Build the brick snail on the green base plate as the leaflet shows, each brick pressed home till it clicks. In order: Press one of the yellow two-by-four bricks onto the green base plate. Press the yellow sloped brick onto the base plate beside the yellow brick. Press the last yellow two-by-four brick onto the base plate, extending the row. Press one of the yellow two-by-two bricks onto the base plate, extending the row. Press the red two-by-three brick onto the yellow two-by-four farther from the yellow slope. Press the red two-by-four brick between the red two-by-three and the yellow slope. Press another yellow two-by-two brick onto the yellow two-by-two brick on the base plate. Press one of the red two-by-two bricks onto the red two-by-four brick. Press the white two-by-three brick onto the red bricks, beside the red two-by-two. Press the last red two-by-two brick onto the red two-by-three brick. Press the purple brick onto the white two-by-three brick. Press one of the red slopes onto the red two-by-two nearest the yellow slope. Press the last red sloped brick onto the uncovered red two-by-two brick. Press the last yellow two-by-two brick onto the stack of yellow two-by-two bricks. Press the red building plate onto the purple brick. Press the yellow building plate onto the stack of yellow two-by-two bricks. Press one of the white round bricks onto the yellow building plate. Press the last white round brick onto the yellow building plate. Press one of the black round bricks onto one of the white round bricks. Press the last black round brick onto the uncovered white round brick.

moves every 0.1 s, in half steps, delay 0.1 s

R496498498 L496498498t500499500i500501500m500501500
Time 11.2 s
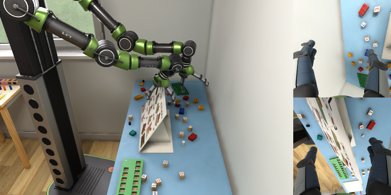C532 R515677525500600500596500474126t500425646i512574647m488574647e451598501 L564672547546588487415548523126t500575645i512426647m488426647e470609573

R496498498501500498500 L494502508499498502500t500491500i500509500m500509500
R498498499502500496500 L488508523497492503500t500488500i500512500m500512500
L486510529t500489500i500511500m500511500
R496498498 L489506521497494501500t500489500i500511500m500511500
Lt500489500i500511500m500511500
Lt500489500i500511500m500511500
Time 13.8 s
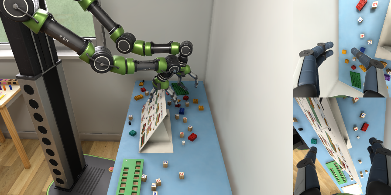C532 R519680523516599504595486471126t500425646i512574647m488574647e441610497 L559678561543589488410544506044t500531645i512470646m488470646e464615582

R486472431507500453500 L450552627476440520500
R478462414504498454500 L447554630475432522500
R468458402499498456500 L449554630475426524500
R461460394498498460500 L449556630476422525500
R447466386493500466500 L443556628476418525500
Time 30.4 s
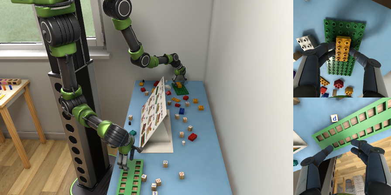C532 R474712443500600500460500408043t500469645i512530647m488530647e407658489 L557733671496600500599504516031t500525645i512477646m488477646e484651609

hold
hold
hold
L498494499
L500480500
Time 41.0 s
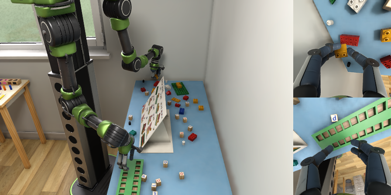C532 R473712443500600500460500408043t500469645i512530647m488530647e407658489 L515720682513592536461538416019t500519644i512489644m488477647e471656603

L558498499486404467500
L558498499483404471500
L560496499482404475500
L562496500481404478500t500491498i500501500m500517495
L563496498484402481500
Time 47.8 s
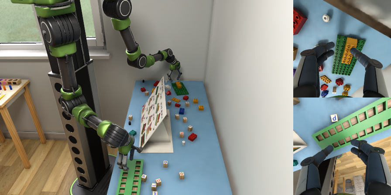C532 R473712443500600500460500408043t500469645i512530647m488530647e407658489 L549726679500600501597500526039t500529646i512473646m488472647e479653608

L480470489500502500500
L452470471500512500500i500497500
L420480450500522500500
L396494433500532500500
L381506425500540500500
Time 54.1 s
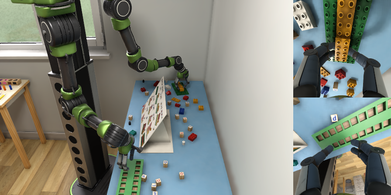C532 R473712443500600500460500408043t500469645i512530647m488530647e407658489 L560733655493600499599507515025t500520644i512478646m488478646e481654600

hold
hold
L498500499
hold
hold
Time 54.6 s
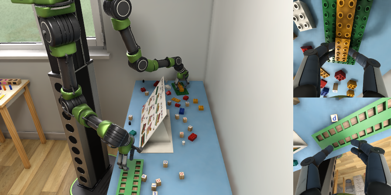C532 R473712443500600500460500408043t500469645i512530647m488530647e407658489 L560733655493600500599507515025t500520644i512478646m488478646e481654600

hold
hold
Lt500485495i500514495m500514495
Lt500499500i500501500m500501500
Lt500501500i500499500m500499500
L498498499t500502500i500498500m500497500
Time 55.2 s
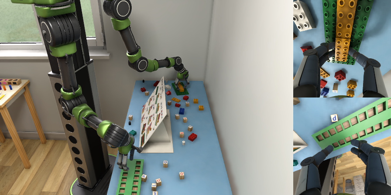C532 R473712443500600500460500408043t500469645i512530647m488530647e407658489 L560734655493600500599507515030t500523644i512476647m488476646e481654600

Lt500503500i500497500m500497500
Lt500503500i500497500m500497500
Li500497500
Lt500502500i500497500m500498500
Lt500503501m500498500
Lt500503501
L500488500t500503501
L502470499501500498500
L512460501499500496500
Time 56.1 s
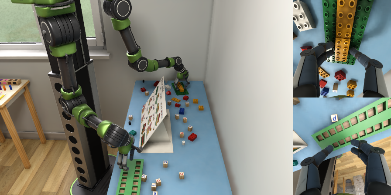C532 R473712443500600500460500408043t500469645i512530647m488530647e407658489 L560733655493600500599507515040t500529645i512472647m488472646e481654600

L524462502500500492500
L531474506501502490500
L531490506501502490500
L524506504
L512518501501500496500
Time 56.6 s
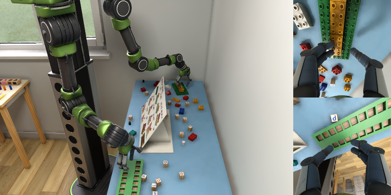C532 R473712443500600500460500408043t500469645i512530647m488530647e407658489 L565728656499600500599501514040t500529645i512472647m488472646e482654601

L502526499
L499530498
L497534497
L497538497m500499501
L497540497i500498501m500498502
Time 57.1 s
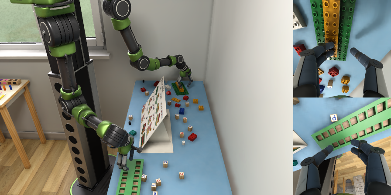C532 R473712442501600500460501408043t500469645i512530647m488530647e407658489 L567730656499600501599501515039t500529645i512473646m488473645e484653602

Li500498502
L495522497i500498502
L494498498
L494488498m500498503
L496486499i500497502
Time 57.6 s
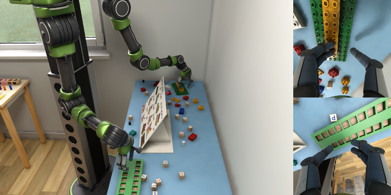C532 R473712442500600500460500408043t500469645i512530647m488530647e407658489 L567730656498600500599502515040t500529645i512472646m488472646e484653602

hold
hold
Li500501499
L496496499501500498500m500501499
L498498499
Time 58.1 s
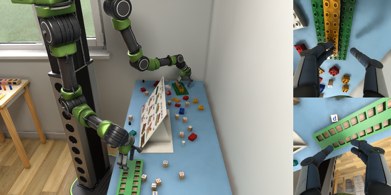C532 R473711443500600500460500408043t500469645i512530647m488530647e407658489 L566729656500600500599500515042t500529645i512470647m488470648e483653601

L499490498t500502500i500499500m500500499
L502476492
L506464470500502500500
L516460438500506500500
L525464405500510500500
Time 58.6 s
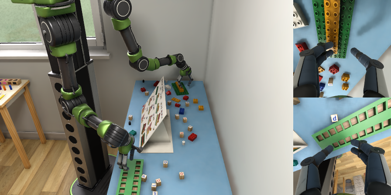C532 R474711443500600500460500408043t500469645i512530647m488530647e407658489 L567726654500600500599500514043t500531645i512470647m488471647e481654599

L533472383501514498500
L535480375500514500500
L533486376500514500500
L528488394498512499500
L522492419
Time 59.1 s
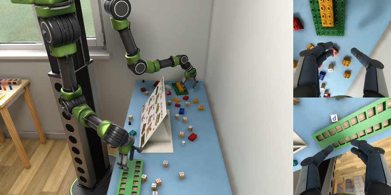C532 R473712442500600500460500408043t500469645i512530647m488530647e407658489 L574721631500600501600500505043t500531645i512470647m488470647e479656592

L514494446
hold
hold
hold
hold
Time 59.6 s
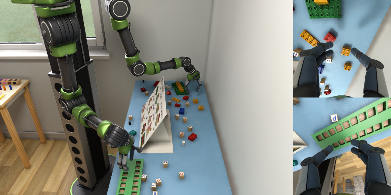C532 R473712443500600500460500408043t500469645i512530647m488530647e407658489 L576720623500600500600500503043t500531645i512470647m488470647e479656590

hold
R498496499 L498494499
R498484499e501486498 L498484499e500486500
R498468499e501468498 L498466499e500468500
R498448499e501452498 L498448499e500452500
R498434499e501444498 L498432499e500444500
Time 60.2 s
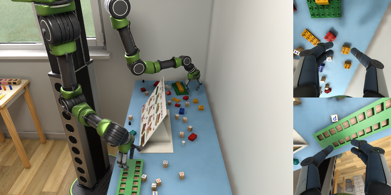C532 R473707442500600500460500408043t500469645i512530647m488530647e407654489 L576716622500600500600500503043t500531645i512470647m488470647e479653590

R498432499e501442498 L498430499e500442500
R498434499e501442498 L498434499e500442500
R498442499e500442500 L498440499e500442500
R498442499e500442500 L498442499e500442500
R498442499e500442500 L498440499e500442500
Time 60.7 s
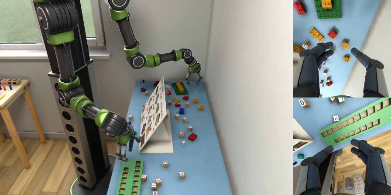C532 R473695442500600500460500408043t500469645i512530647m488530647e407643489 L576703622500600500600500503043t500531645i512470647m488470647e478641590

R498444499e500442500 L498444499e500442500
R498454499e500442500 L498454499e500442500
Re500458500 L498470499e502458501
hold
R498496501 L498494499
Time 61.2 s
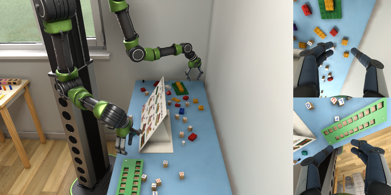C532 R473687442500600500460500408043t500469645i512530647m488530647e407633489 L576696622500600500600500503043t500531645i512470647m488470647e479631590

hold
hold
L501508490500502500500
L505522474
L510542453500504500500
L517558436500506500500
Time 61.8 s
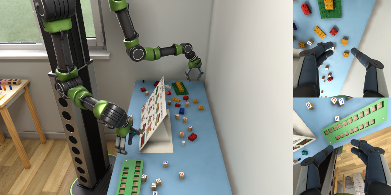C532 R473687443500600500460500408043t500469645i512530647m488530647e407633489 L577698620500600500600500502043t500531645i512470647m488470647e479631590

L523572421501510498500
L526580412501512498500
L527586406501512498500
L526588403500512500500
L524582409500510500500
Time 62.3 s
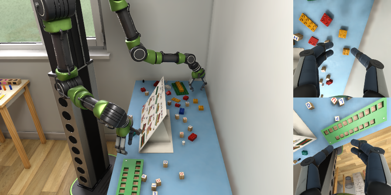C532 R474687443500600500460500408043t500469645i512530647m488530647e407633489 L582711606500600500600500496044t500531645i512470647m488470647e483630588

L522572419500510500500
L517556436
L510540453
L505524472
hold
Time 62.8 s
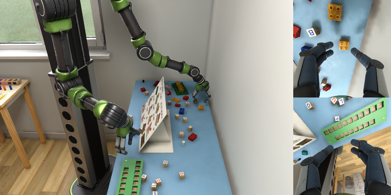C532 R474687443500600500460500408043t500469645i512530647m488530647e407633489 L586726590500600501600500490044t500531645i512470647m488470647e494627585

hold
L498498499
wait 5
L498498501
hold
hold
L501510502
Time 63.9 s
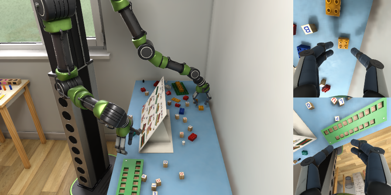C532 R474687443500600500460500408043t500469645i512530647m488530647e407633489 L586727589500600500600500490044t500531645i512470647m488470647e495627585

L503520505501498498500
L503530505
L503534505
L499532502500498500500
L499526502t500496500i500505500m500505500
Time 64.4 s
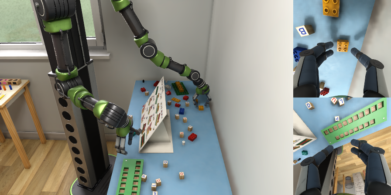C532 R474687443500600500460500408043t500469645i512530647m488530647e407633489 L587732590501600501600499491044t500531645i512470647m488470647e501624586

L498518499t500495500m500506500
L498512499i500505500
Lt500495500i500505500m500506500
Lt500495500i500505500m500506500
Li500505500m500506500
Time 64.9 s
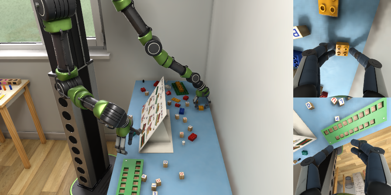C532 R474687443500600500460500408043t500469645i512530647m488530647e407633489 L587735590500600500600500492031t500525645i512476647m488477647e506621586

Lt500501500i500505500m500501500
Lt500493498i500505498m500506498
Lt500480492i500514495m500516494
Lt500468484i500522490m500524489
Lt500467483i500525489m500527488
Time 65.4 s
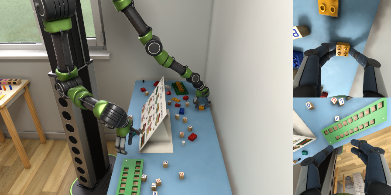C532 R474687443500600500460500408043t500469645i512530647m488530647e407633489 L587735590500600500600500492026t500523645i512479646m488480647e506621586

Li500526489
L498488499t500470485m500528488
L498472501
L491446512
L482424528500498500500
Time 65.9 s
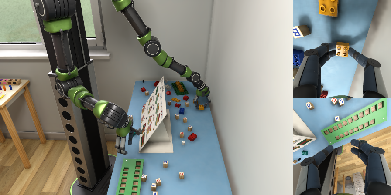C532 R474687443500600500460500408043t500469645i512530647m488530647e407633489 L587732590500600500600500491025t500521644i512479646m488480647e501624586

L466420559500494500500
L453432591499490502500
L443454615499486502500
L437474626499482504500
L435488630501480504500
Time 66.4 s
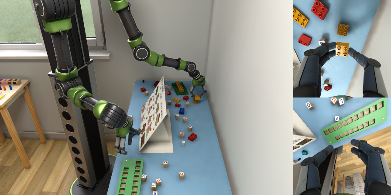C532 R473687443500600500460500408043t500469645i512530647m488530647e407633489 L579720607500600500600500498025t500521644i512479646m488480647e485630589

L436494632501480504500
L435498634501482504500
L436500632501482504500
L439508622501486502500
L445518607501488502500
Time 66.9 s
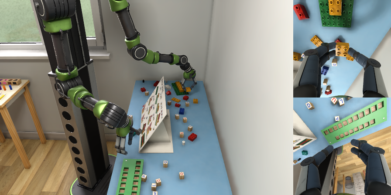C532 R474687443500600500460500408043t500469645i512530647m488530647e407633489 L567720633497600499599503511025t500521644i512479646m488480647e481630594

L461528577
L477532548
L488526522
hold
hold
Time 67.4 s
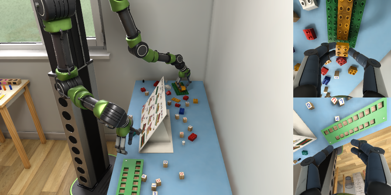C532 R474687443500600500460500408043t500469645i512530647m488530647e407633489 L562725644496600500599504514025t500521644i512479646m488480647e483629598

hold
hold
L495504497500502500500
L495514495499502502500
L495524495
L499528498
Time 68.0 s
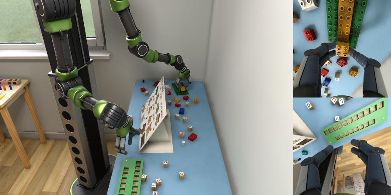C532 R473687443500600500460500408043t500469645i512530647m488530647e407633489 L561727643496600500599504513025t500521644i512479646m488480647e483629599

L498528499
L498524501
L497516503
L496510501t500470486i500527488m500528487
L498506501
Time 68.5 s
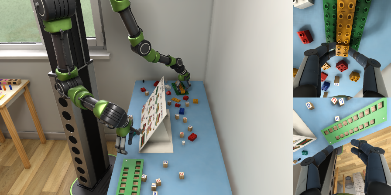C532 R474687443500600500460500408043t500469645i512530647m488530647e407633489 L561732643495600500599505513025t500521644i512479646m488480647e487627601

hold
hold
hold
hold
L498506499499502502500
L501514498499502504500
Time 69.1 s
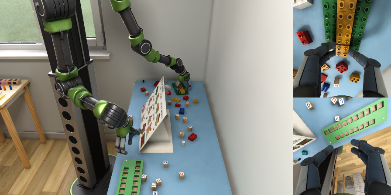C532 R474687443500600500460500408043t500469645i512530647m488530647e407633489 L561733643495600500599505513025t500521644i512479646m488480647e487627602

L501520498498500506500
L499526498500500508500
L499526498500500508500
L497526497t500470485i500527489m500528488
L495526497499500502500
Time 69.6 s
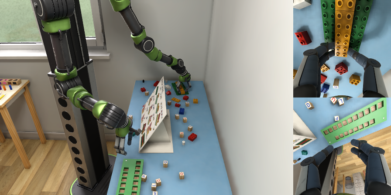C532 R473687442501600500460501408043t500469645i512530647m488530647e407633489 L562734644492600500599508513024t500519642i512477646m488478647e493624605

L492522498499500496500t500478491i500522493m500523492
L492508498500500494500t500493498i500508498m500509498
L492494498500500494500t500502500i500501500m500500501
L492492498t500503500i500498500m500498500
Lt500503500i500497500m500497500
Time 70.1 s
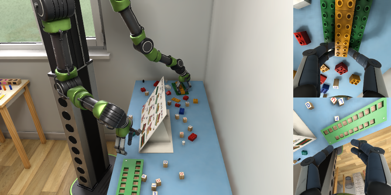C532 R473687442500600500460500408043t500469645i512530647m488530647e407633489 L562734644494600500599506513028t500521643i512476647m488477647e491625604

Lt500502500i500496500m500496500
Lt500502500
Lt500502501m500497500
hold
L498496499t500503502i500498500m500497500
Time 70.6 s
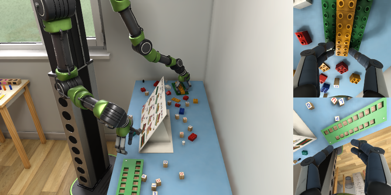C532 R473687443500600500460500408043t500469645i512530647m488530647e407633489 L561734643495600500599505513036t500525643i512472647m488472647e488627602

L499482498t500504502
L498464491500502500500t500504502
L499448465498508499500t500504501
L499442434496518499500
L498452400496530501500
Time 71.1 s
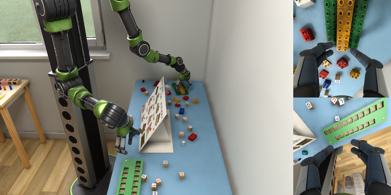C532 R474687443500600500460500408043t500469645i512530647m488530647e407633489 L561727639495600499599505509043t500530645i512470647m488470647e482629597

L496466381494540500500
L498478375492546500500
L497488377490548499500
L498492382489550501500
L498494384490550499500
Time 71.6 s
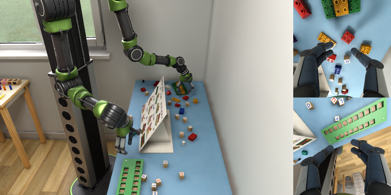C532 R474687443500600500460500408043t500469645i512530647m488530647e407633489 L561723616494600496598505479043t500531645i512470647m488470647e475632589

L498494384490550499500
L500494384490550499500
L499494380490550499500
L498494373490548499500
L499494365490544499500
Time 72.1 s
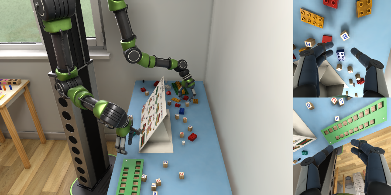C532 R474687443500600500460500408043t500469645i512530647m488530647e407633489 L562722592492599493585503447043t500531645i512470647m488470647e474632586

L498494359490538497500
L497494354492526498500
L497494354
L498496352
L500500353498502499500
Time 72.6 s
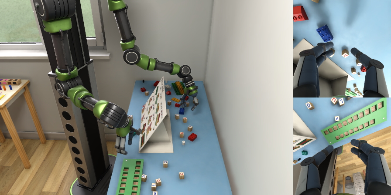C532 R474687443500600500460500408043t500469645i512530647m488530647e407633489 L562721563491599491575500433043t500531645i512470647m488470647e473633582

L500504353
L499510355
L497516354
L499520357
L499522365
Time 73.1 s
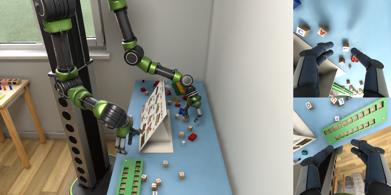C532 R473687442500600500460500408043t500469645i512530647m488530647e407633489 L562723537491599491574501433043t500531645i512470647m488470647e477632577

L499520380
L499516404
L498512429
L497506458
hold
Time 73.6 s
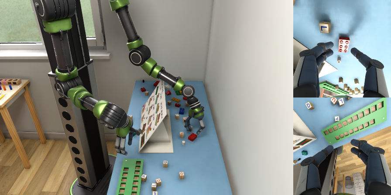C532 R474687442500600500460500408043t500469645i512530647m488530647e407633489 L562727516491599490574500433043t500531645i512470647m488470647e487628567

L498500493
hold
hold
hold
L499510502
L499522504
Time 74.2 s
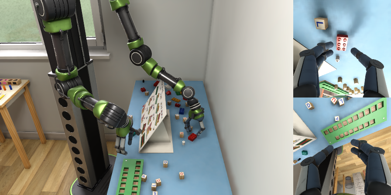C532 R473687442500600500460500408043t500469645i512530647m488530647e407633489 L562727515491599490574500433043t500531645i512470647m488470647e487628567

L498532506
L498536506500502500500
L499532504
L498528501t500496500i500504500m500505500
L498520501t500495500i500505500
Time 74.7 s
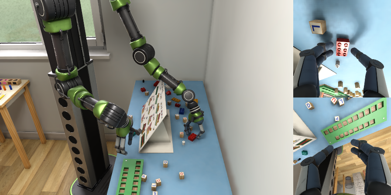C532 R473687442500600500460500408043t500469645i512530647m488530647e407633489 L562733515491599490574500432043t500531645i512470647m488470647e492626565

L498514501i500505500m500505500
Lt500495500i500505500m500505500
Lt500495500i500505500m500505500
Lt500495500i500505500m500505500
Lt500501500i500505500m500505500
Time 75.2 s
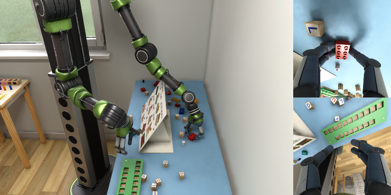C532 R473687442500600500460500408043t500469645i512530647m488530647e407633489 L562736515491599490574500432029t500524646i512478647m488478647e496624563

Lt500494498i500505498m500505498
Lt500480492i500515495m500515495
Lt500468484i500522490m500522490
Lt500467482i500525489m500525489
L498494499t500468484i500526489m500526489
L498482499t500470485
